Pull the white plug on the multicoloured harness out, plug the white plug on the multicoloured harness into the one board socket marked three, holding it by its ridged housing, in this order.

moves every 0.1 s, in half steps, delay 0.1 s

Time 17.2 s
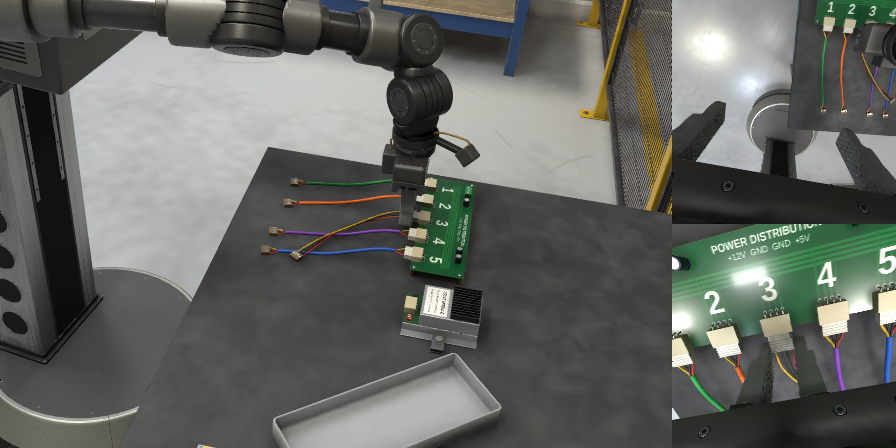C538 R543713534503600499482500402020e481628527 L530643584500600500466500406110e501570640

R513500497499504496500
R513500503499520498500
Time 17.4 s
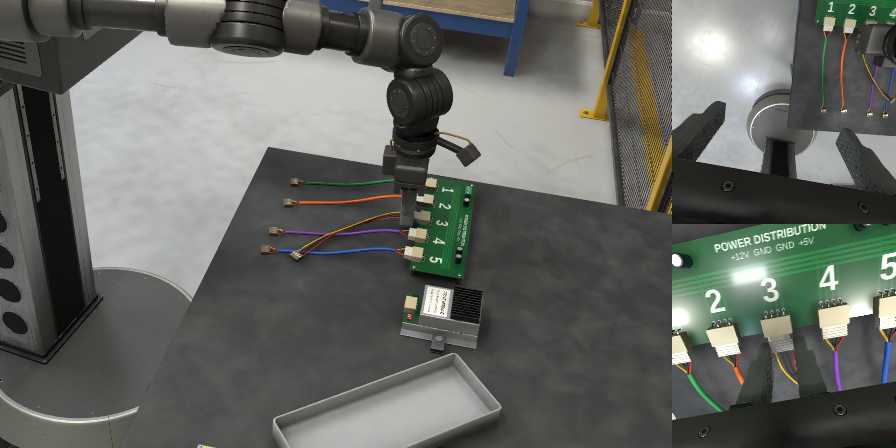C538 R543713534504600499484500401020e481628527 L530643584500600500466500406110e501570640

R512500498500508497500
R511500494500486497500
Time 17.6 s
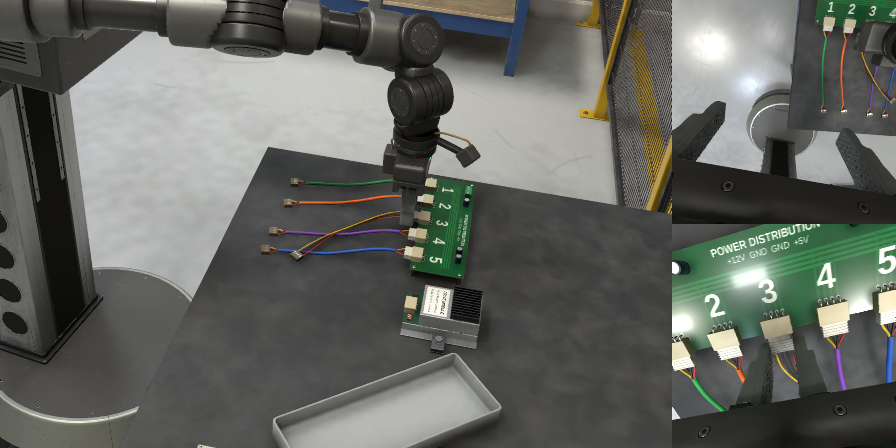C538 R543713534503600499478499402020e481629529 L530643584500600500466500406110e501570640

R512500496500494497500
R513500500499514498500
